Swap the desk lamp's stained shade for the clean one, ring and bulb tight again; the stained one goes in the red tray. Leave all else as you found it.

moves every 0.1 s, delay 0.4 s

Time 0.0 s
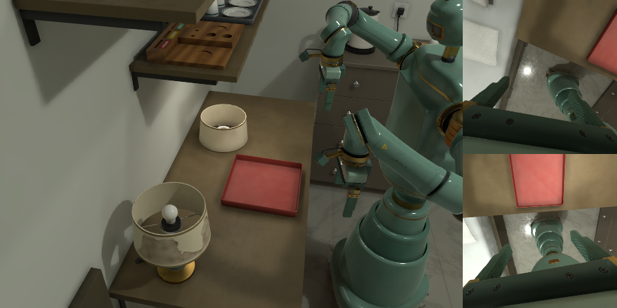C538 R577659529500600500505500600110e600612597 L573675428500600499504501600110e632647398

hold
R500502500 L500502500
R500508500e500504500 L500508500e501504499
R500515500e499510500 L500515500e500510498
R499521500e497516501 L499521500e500516498
R499525501e496519502 L499525500e500518498
R500524501500500499500e495520502 L500524500e500520498
R501520500e495519501 L501520500500500500500e499520498
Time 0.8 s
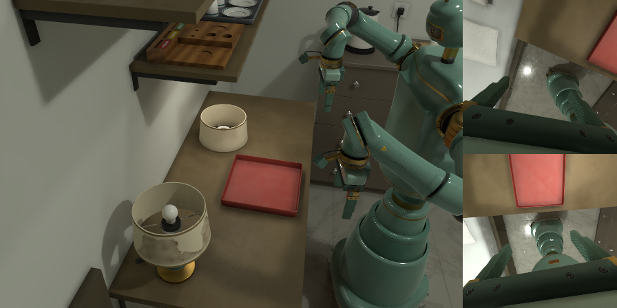C538 R577662529500600500505500600110e600613597 L573678428500600499504501600110e633647398

R501519500e496518501 L501519501e498519499
R500520500e495519502 L501520500e498520499
R500520500e495519502 L500520500e499520498
R501520500e495519502 L500521500e498521498
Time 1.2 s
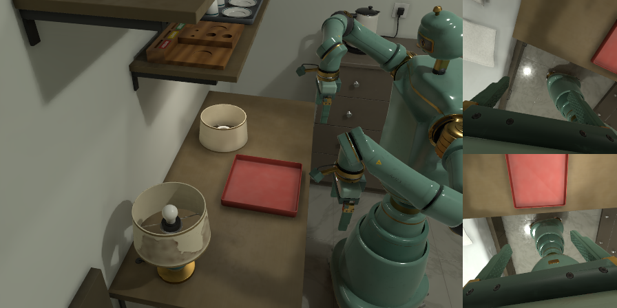C538 R576673529500600500505500600110e598621598 L572688428500600499504501600110e633656397

R501521501e494520502 L501521500e498523498
R501519500e494519502 L501519500e498522498
R501516500e495516502 L501516500e499519499
R502511500500500501500e497512502 L502512500e499516499
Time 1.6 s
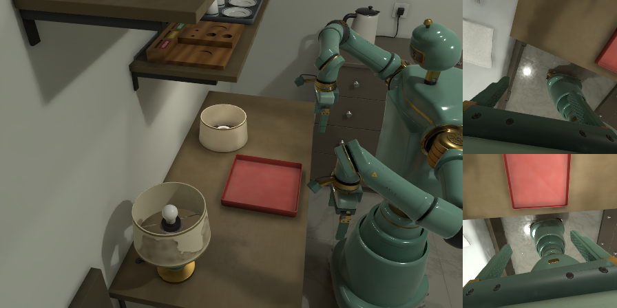C538 R576682529501600500505500600110e596629598 L572697428500600499504501600110e632664396

R502504500e499507501 Le499511499
L502500500
hold
hold
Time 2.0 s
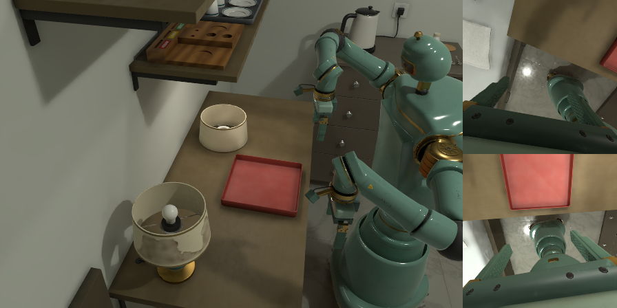C538 R576690529500600500505500600110e593638599 L573706428500600499504501600110e632674395

hold
R506506505500507500500
R514511510500515500500 L500500501
R521516515500523500500
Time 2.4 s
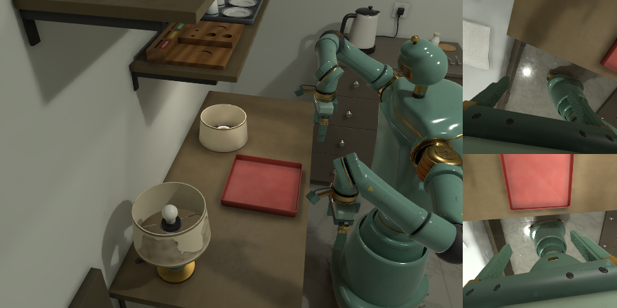C538 R577690529499600500505500600110e593639599 L573706428500600499504501600110e632677395

R526520519500530500500
R528523520500533499500
R527522520500532499500
R523518517500526499500
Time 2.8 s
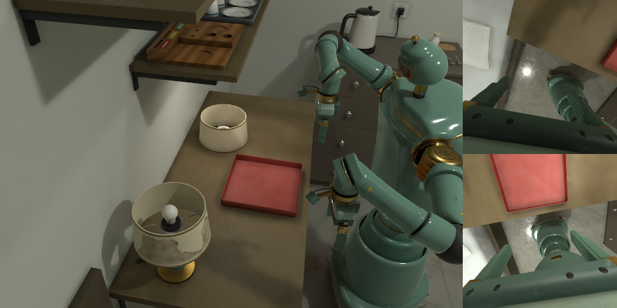C538 R580694532499600500520500598110e593640602 L573706428500600499504501600110e632677395

R516512511500518499500
R508506506501510499500
R503502502
R501500500
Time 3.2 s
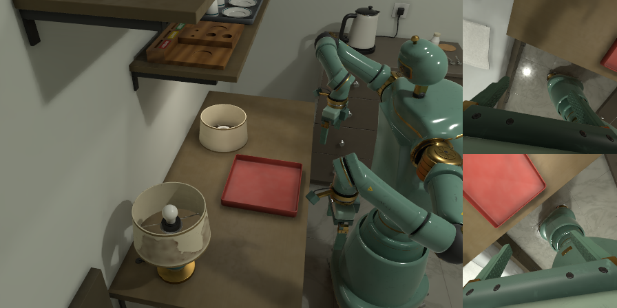C538 R592704541500600500563501578110e592646612 L573706428500600499504501600110e632677395

hold
hold
Re494513499
Re489525500
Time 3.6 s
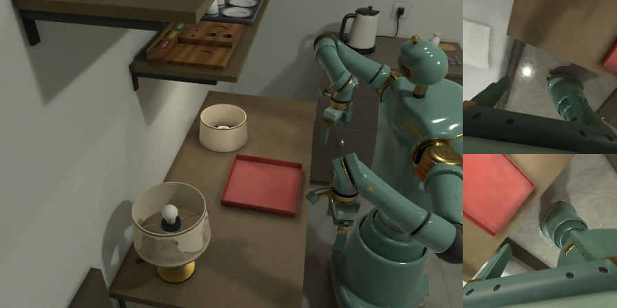C538 R595706543500600500572500569110e592648615 L573706428500600499504501600110e632677395

Re488531498
Re489530496
Re490530495
hold
hold
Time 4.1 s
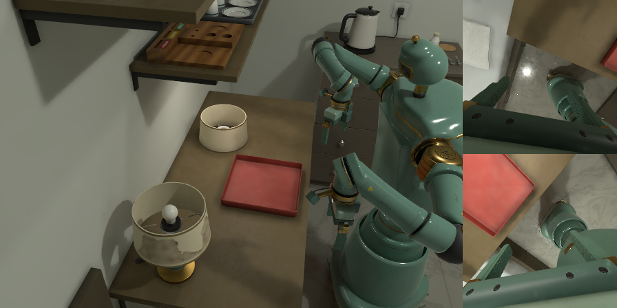C538 R595706543501600500572500569110e590653615 L573706428500600499504501600110e631677395

hold
hold
hold
B502502500
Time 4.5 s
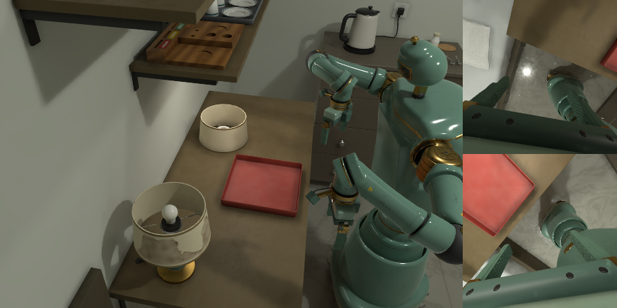C538 R595706543501600500572499569110e586665613 L573706428500600499504501600110e631677395

B504504501
B506505501
B508507501
B510509502
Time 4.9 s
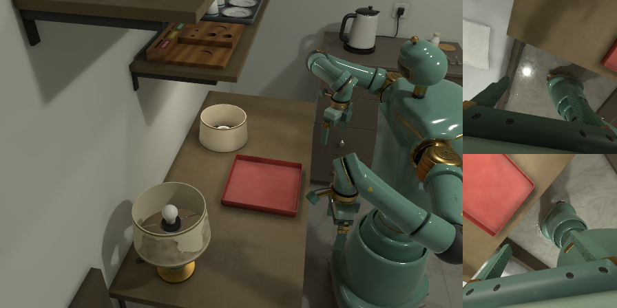C538 R595706543501600500572499569110e586665613 L573706428500600499504501600110e631677395

B511511502
B513513503
B515514503
B517515503
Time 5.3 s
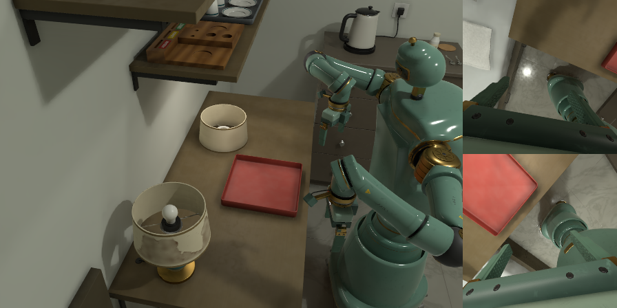C538 R592706540501600500572499569110e583665611 L571706425500600499503501600110e629677393

B519517503
B520518504
L500500499 B521519504
B522521504
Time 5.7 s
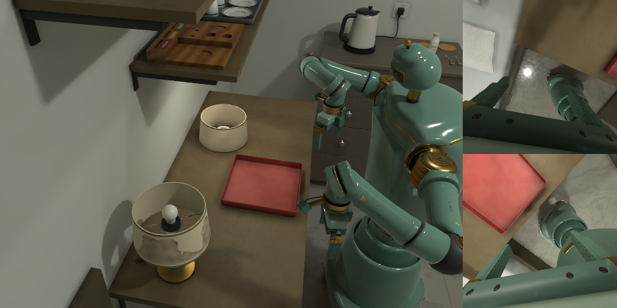C538 R586706534501600500571499570110e577665605 L566706419500600499503501600110e624677387

B523522504
B524523505
B525524505
B526524505
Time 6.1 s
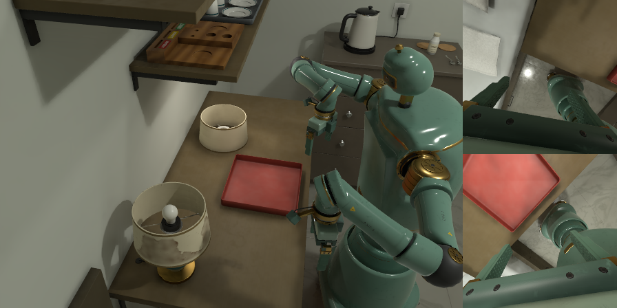C538 R577706526501600500571499571110e567665596 L558706410500600499501501600110e617677379

B527524505
B527525505
B527525505
B527526505
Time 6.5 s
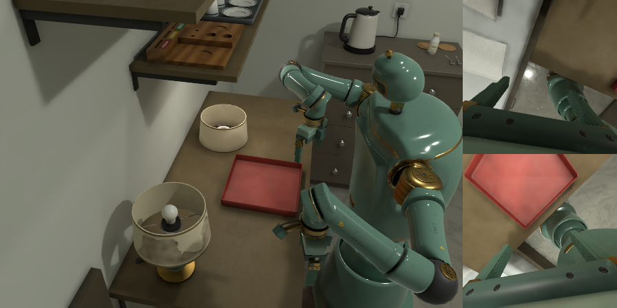C538 R566706515501600500570499572110e555665584 L548706399500600499500501600110e608677368

B527526505
B527525505
B527524505
B527525505
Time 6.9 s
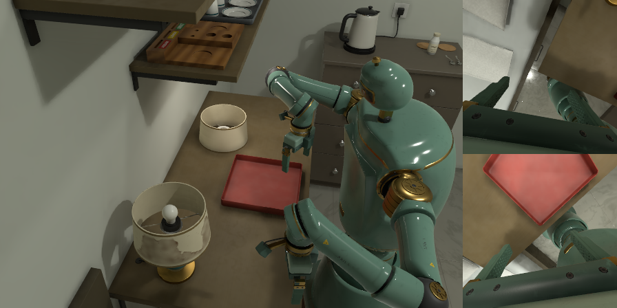C538 R554706502501600500569499573110e542665572 L538706386500600499498501600110e598677357

B525524505
B525523504
B524522504
B523521504
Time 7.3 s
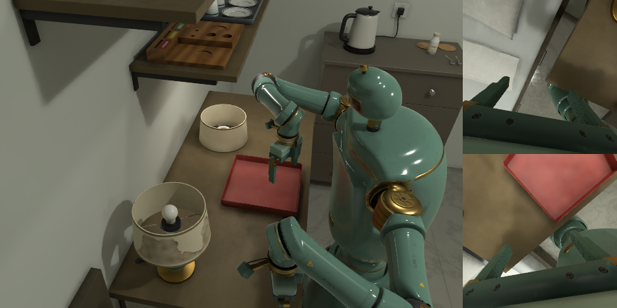C538 R542706490501600500567499574110e528665559 L528706373500600499497501600110e588677345

B522520504
B520519504
B519518504
B518516504
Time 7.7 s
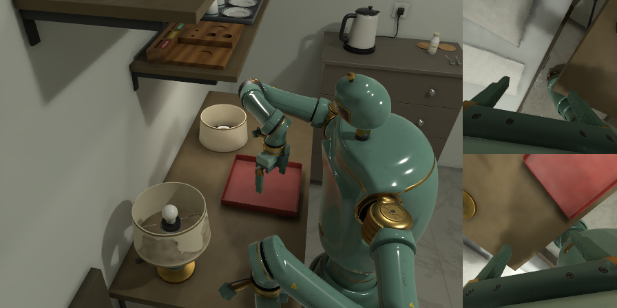C538 R531706478501600500566499575110e517665547 L519706361500600499496501600110e579677333

B516515503
B514514502
B512512502
B511510502
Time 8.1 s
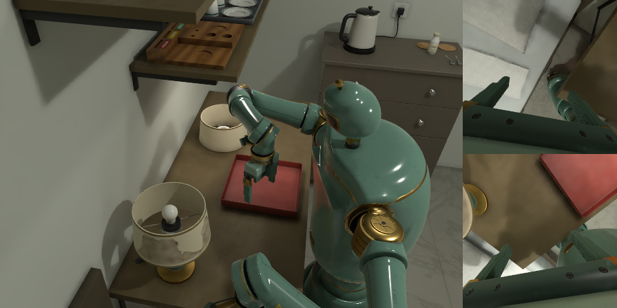C538 R522706468501600500565499576110e507665537 L511706351500600499494501600110e572677324

B509508502
B507506501
B505504501
B503503501
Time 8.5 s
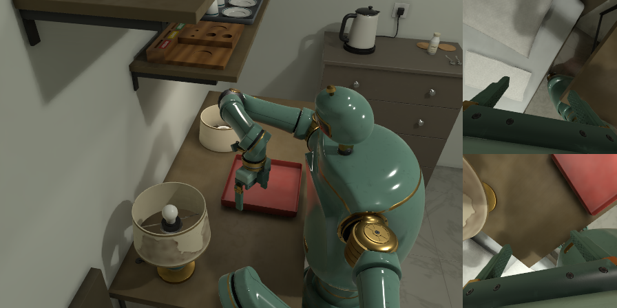C538 R516706461501600500565499576110e500665530 L506706344500600499493501600110e567677317

hold
hold
hold
L498497507500509500460
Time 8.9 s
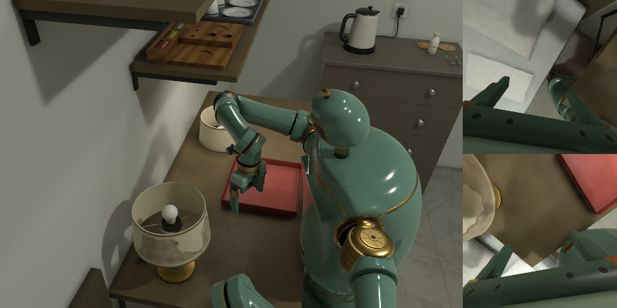C538 R513706457501600500565499576110e497665526 L503706340501600499493501600110e565677314

L494496514500519500460
L490494522500529500471e482495504
L488492527500537500500e479489506
L487490530500541500500e475487509
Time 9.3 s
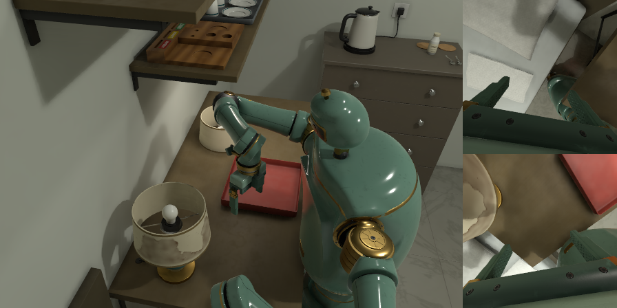C538 R513706457501600500564499576110e497665526 L503706340500600499493501600110e565677314

L487491531500542500500e475487510
L487492531501542500500e476487511
L486492530501542500500e475488513
L486493531500542500500e475489514
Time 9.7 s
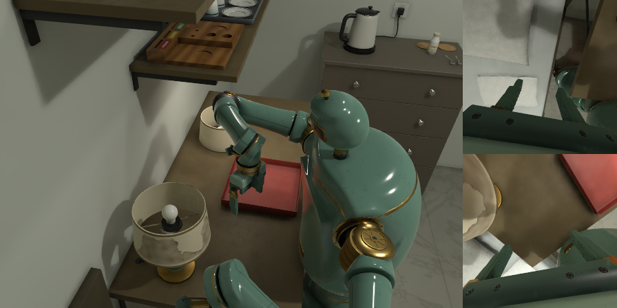C538 R513706457501600500564499576110e496665526 L499704349500600499535501594063e557675316

L486494531500542501500e476490515
L486494531501542501500e476493516
L486494531501542500500e475495518
L486496531501542500500e476495519
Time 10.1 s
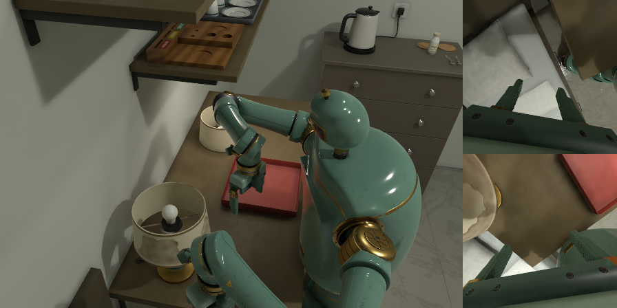C538 R513706457501600500564499576110e497665526 L493700362501600499584500554063e546669321

L485496531501542501500e476495521
L486497531500541501500e476498522
L486497531500541501500e475500525
L485497532501542500500e477498526
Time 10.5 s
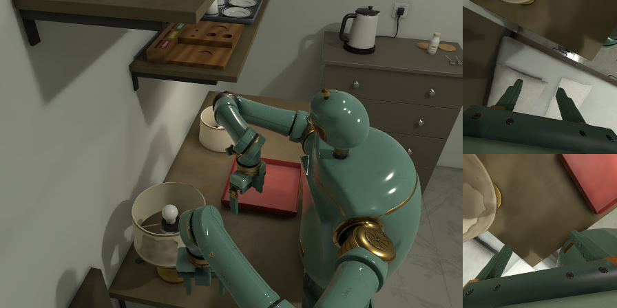C538 R513706457501600500564499576110e497664526 L486698376501600499600499492063e534665329

L486498532501542500500e480498525
L486499532501542501500e480502526
L485499532501542501500e481501528
L485499532500541501500e483500529
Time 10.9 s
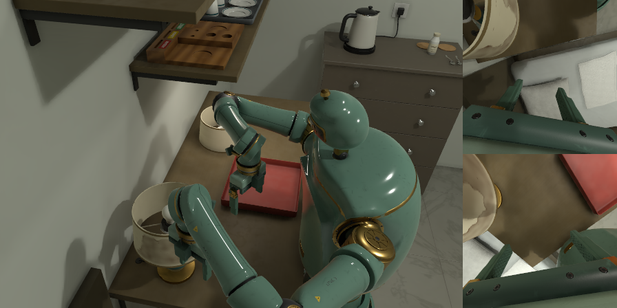C538 R513706457501600500564499576110e497665526 L479696390501600499575499433063e524664339

L486499532500541501500e483502531
L486501532501542501500e485504530
L485501532501542501500e486504532
L486501532501541501500e488506532
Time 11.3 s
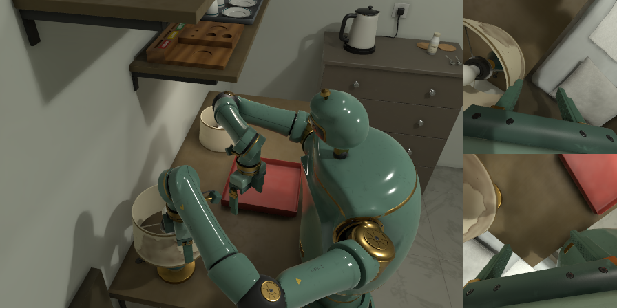C538 R513706457501600500564499576110e497664526 L472696404501600500519500402063e515663351

L486501532501541501500e490504533
L486501532500542501500e492504535
L487502531500540501500e494504535
L490502526501532501500e495505530
